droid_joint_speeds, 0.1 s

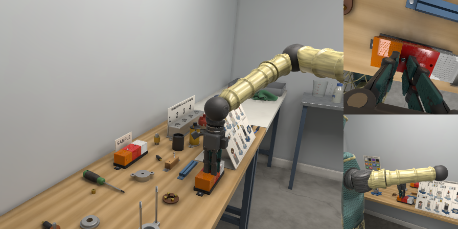R joints 93 57 66 125 79 72 72, 573 -229 938, 0 0 -100, -4 -100 0, 17. Torso joints 774. Camera 284 647 1435, 45 -84 -31, -88 -48 3

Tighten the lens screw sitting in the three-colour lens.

[0.18, 0.02, -0.15, 0.00, 0.09, -0.05, -1.89, 0.85, -0.024]
